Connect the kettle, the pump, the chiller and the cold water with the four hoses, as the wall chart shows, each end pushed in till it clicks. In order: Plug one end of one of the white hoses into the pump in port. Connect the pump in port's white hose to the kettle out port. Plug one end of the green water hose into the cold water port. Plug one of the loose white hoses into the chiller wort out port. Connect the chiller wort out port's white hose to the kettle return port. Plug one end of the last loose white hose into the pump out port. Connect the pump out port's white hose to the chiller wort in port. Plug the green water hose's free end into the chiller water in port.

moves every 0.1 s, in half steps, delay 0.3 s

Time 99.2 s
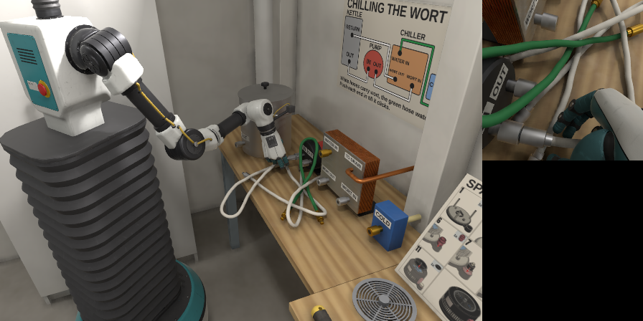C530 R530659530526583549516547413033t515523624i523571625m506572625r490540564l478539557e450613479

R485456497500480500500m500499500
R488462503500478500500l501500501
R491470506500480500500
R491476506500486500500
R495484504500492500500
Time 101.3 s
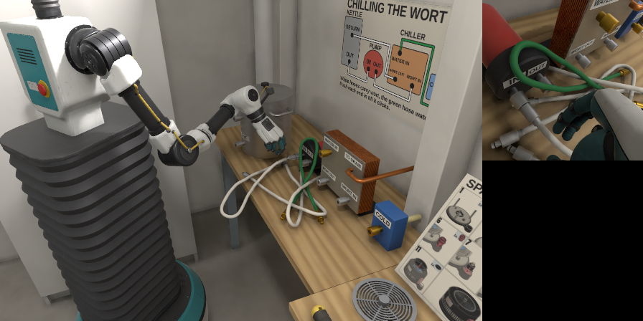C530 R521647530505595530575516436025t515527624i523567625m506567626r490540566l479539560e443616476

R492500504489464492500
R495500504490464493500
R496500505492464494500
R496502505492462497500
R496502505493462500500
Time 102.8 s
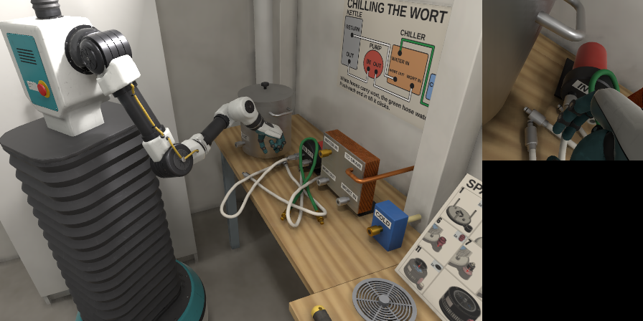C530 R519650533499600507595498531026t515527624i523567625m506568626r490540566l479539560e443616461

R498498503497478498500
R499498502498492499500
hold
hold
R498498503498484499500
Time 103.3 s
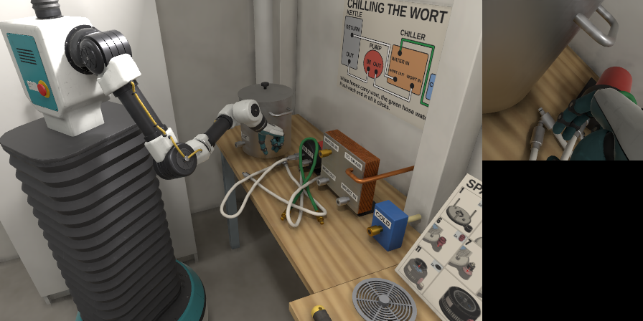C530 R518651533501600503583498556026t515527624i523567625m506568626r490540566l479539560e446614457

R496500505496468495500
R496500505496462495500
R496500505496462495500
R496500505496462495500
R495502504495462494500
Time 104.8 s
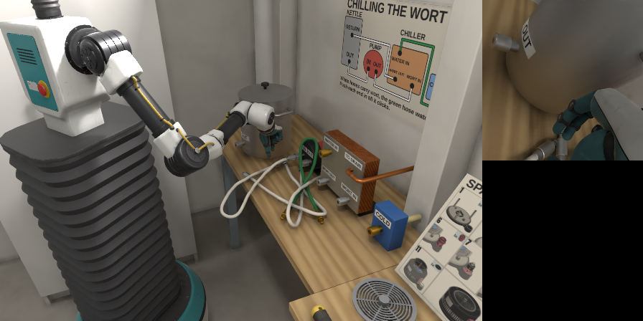C530 R518653536513599502512497599026t515527624i523567625m506568626r490540566l479539560e457606452

R503502510493462492500
R505502511493462492500
R507502510492462491500
R507500510492464491500
R506500509493464490500
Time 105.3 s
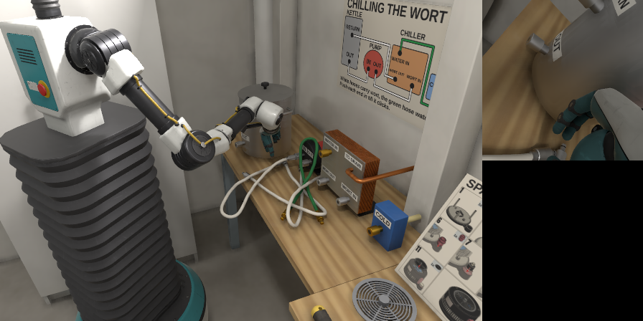C530 R519654538520598503477502597026t515527624i523567625m506568626r490540566l479539560e461605459

R506502509494464488500
R507502508494464488500
R507502508493468490500
R505500506496474492500
R502498504498480493500
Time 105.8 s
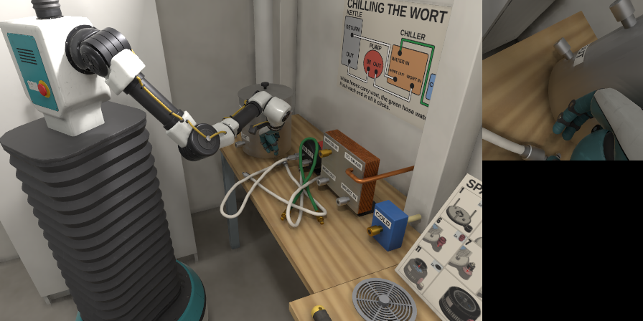C530 R522656540528596505444513582026t515527624i523567625m506568626r490540566l479539560e463605470

R499498502
R497496500500496497500
hold
hold
R495520494496502505500
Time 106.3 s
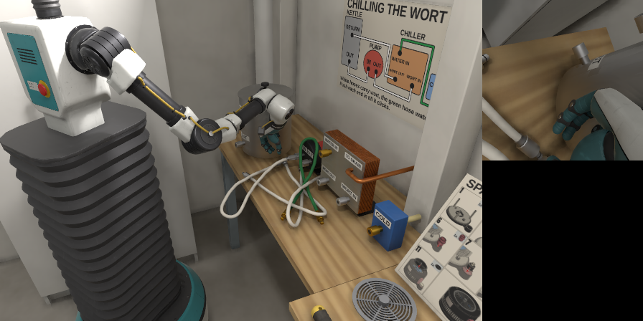C530 R523656542532594507433517573026t515527624i523567625m506568626r490540566l479539560e464604475

R494544488494502508500
R497550490494500505500
R502540494
R503530500500500500500
R502522501503500502500
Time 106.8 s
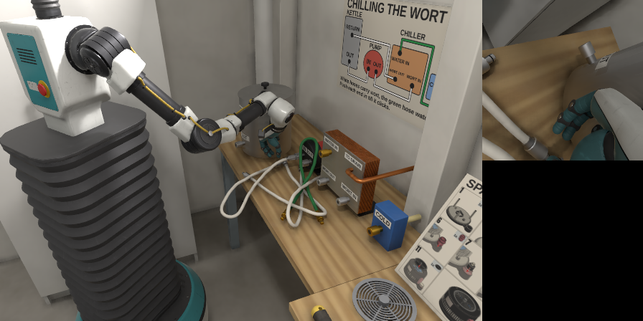C530 R522663540529596504433517572026t515527624i523567625m506568626r490540566l479539560e463604478

R498510503505498504500
R495500504506496505500
R492498504505496506500
R492498504505496506500i501502501
R491498506506496505500
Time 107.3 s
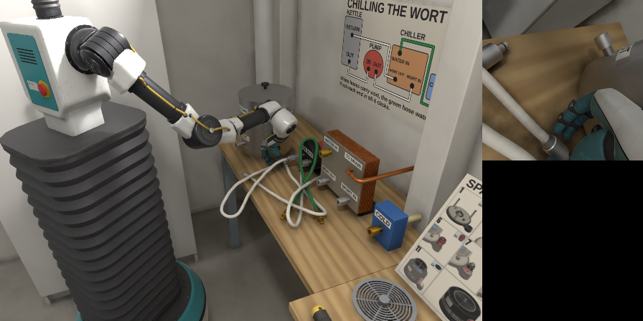C530 R523670540526596507431513571025t515526624i523566625m506568626r490540566l479539560e464603481

R492498504506496505500
R492498504507496508500i500503501
R492498504507498508500
R491498506505498506500i500503501
R491498506505496506500i501503500
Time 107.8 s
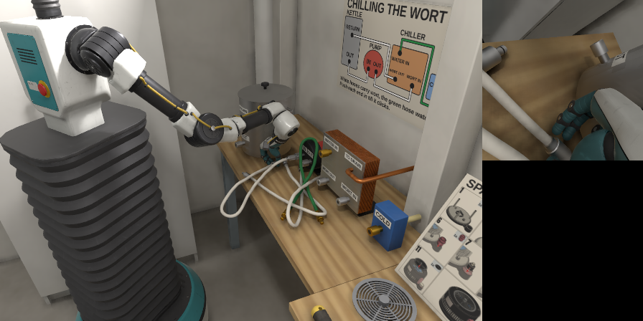C530 R521670542520597513428505569026t515526624i524566625m506568626r490540566l479539560e466602482

R491500506505496506500
R492500504506496505500
R493498502
R494496501502500501500
Ri500503501
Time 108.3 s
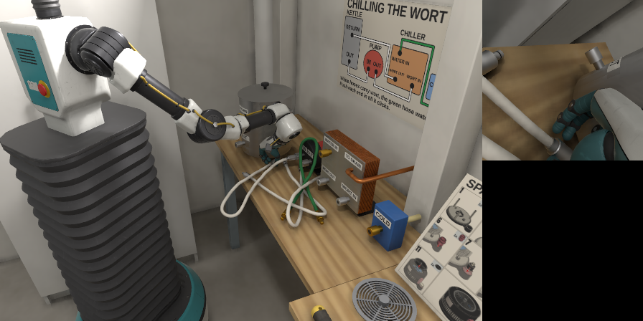C530 R520670543514597518426498568026t515526624i524567625m506568626r490540566l479539560e467600484

hold
R498496499
R501498498500498500500i500501500
R506498499501496498500
R508498503501492498500i500499500
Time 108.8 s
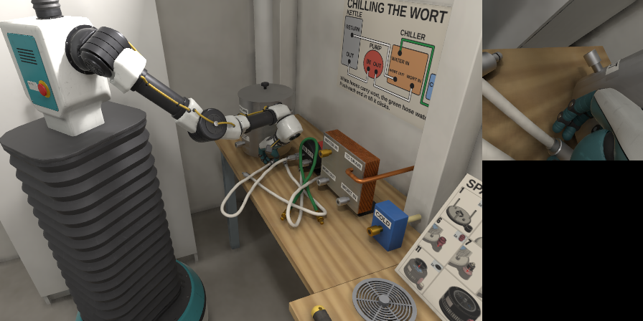C530 R519670544513597519426496567027t515526624i524569626m506568626r490540566l479539560e467600484

R508498506502488497500
R505498506i499497500
hold
R497498500498500499500
Rt500504501i500493500m500494500
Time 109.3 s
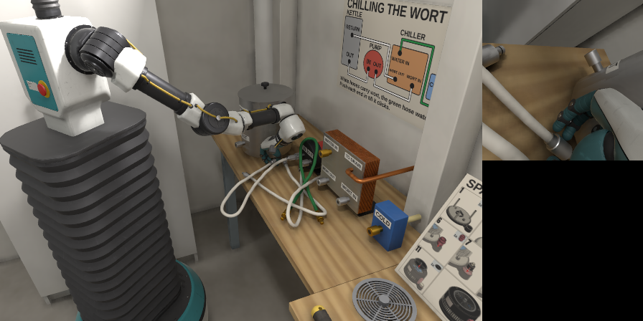C530 R521670545512597522422496562027t515526624i524569626m506568626r490540566l479539560e470595490

hold
Rt500504500i500493499m500494499
Rt500506499i500492499m500494499
Rt500501500m500499500
R498498496t500502500i500499500
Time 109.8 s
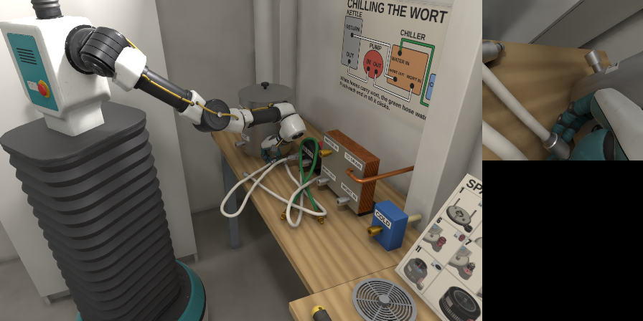C530 R521670545512597522421496562019t515529625i524564626m506563626r490540566l479539560e470595491

Rt501513497i499495498m500495498r500501498l500500499
Rt502523492i498491496m499490495r500500497l501500497
Rt503528489i498487495m499487494r500500497
R495496496m499487494r500500497l501501497
R484488491i498485495m499486494r500500497
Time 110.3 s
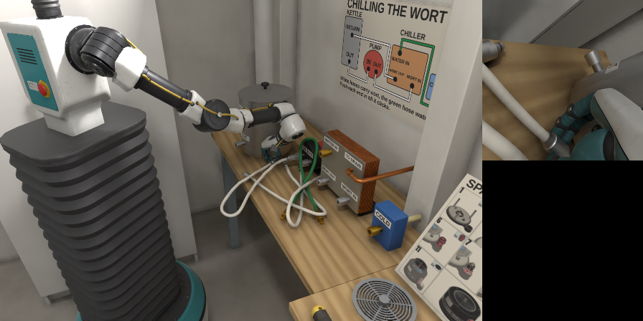C530 R521670545513597522421496562015t515531625i524561626m507562626r490540565l479539559e470595490

R472476487r500500497l500500498
R461466486504500501500t502519493i498489496m500489495r500500497l500500498
R451462486513502502500t502522492i498488496m500488495l500500498
R441464489519502504500t503525490i498487495r500501497l500501498
R430470494522506507500t503527489i497486495m499486494l500501498
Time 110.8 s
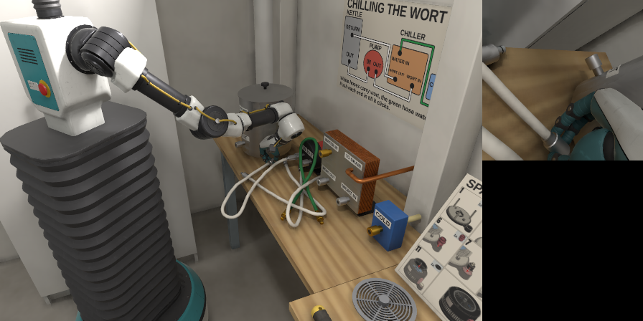C530 R517667543513597522422496562014t515532624i524560626m506561625r490540560l479540555e466601480

R421478499520508510500l500501498
R416484500515510511500r500501498
R413486503512510511500l500501499
R412488508510512510500
R414490516509516512500t503524491i499487495m498487494r499502499
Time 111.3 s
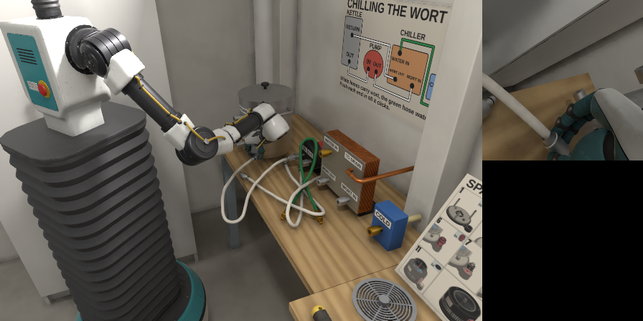C530 R499660542509593537426482565013t515532624i523560626m507561625r490541557l478541552e459606456

R416494523509520512500t502519493i499490496m498490495
R420494531509522512500
R430494538509524512500
R447496545510526510500m500491496
R474502553511526508500
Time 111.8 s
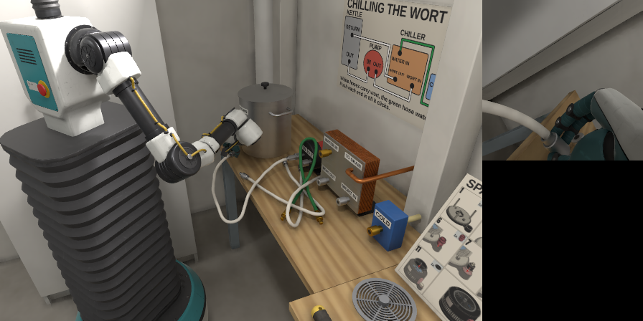C530 R478658546507590543438471572014t515531624i524560625m506561625r490543556l478542551e445611446

R498506553508522506500
R521508543506512502500t504522493m500490496
R527508527503506500500t504524491i498489496m499488495
R518504513t505527490i498488496m499487494
Rt505528489i498487495
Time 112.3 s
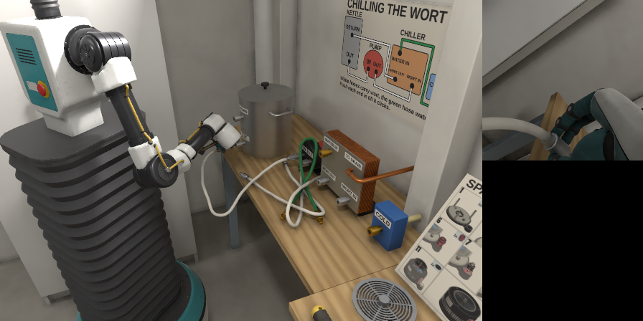C530 R472659559510587549456460581014t514531624i523559625m506561625r490543556l478542551e433618454

R497496500500500500500
hold
R502498501
R509498504
R514498505
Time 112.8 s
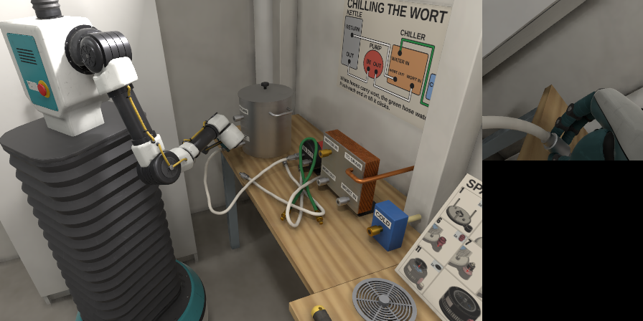C530 R474660561510587549457459581014t514531624i524559625m506561625r490543556l478542551e434618456

R511498505
R506500502
R505498504
R506496505
R508496506t505525491i498488496
